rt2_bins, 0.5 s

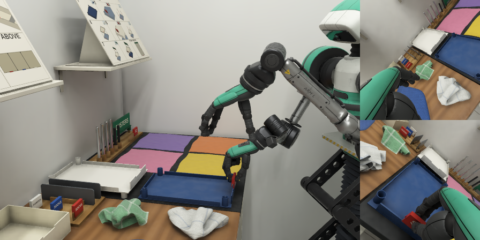R 464 25 64, 13 -3 -99, 95 -26 14, 2, tips 15 37 124, 21 55 125, 6 53 125, -10 43 56, -22 42 51. L 554 288 299, -1 -1 -100, -76 64 0, 96, tips 15 12 123, 21 -106 124, 4 -106 125, -13 -107 122, -28 -104 102. Base. Camera 788 1126 556, -12 -96 -25, -99 13 0

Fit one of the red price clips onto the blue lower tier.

0 128 129 126 129 133 136 255 127 128 127 128 128 128 128 128 128 128 128 128 128 128 128 128 128 128 128 128 128 0 128 128 128 128 128 128 128 128 128 128 128 128 128 128 128 128 128 128
